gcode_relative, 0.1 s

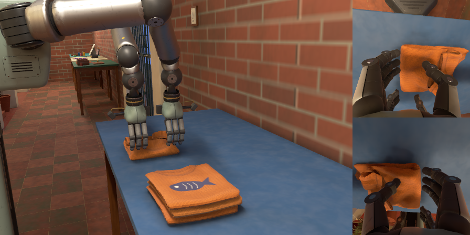R 524 -114 67, 0 11 -99, -8 -99 -11, 48, tips 0 -34 145, 23 32 147, 0 32 147, -23 32 147. L 391 -98 67, 1 12 -99, 8 99 12, 48, tips 0 34 145, 23 -32 147, 0 -32 147, -23 -32 147. Base. Camera 98 -1266 445, 35 91 -24, 93 -37 -4

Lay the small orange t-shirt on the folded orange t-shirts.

T1 G91 G1 X0.1 Y-0.4 Z-5.4 A0.0 B0.0 C0.0 S48.3
T2 G91 G1 X-0.2 Y-1.4 Z-6.8 A0.0 B0.0 C0.0 S48.5
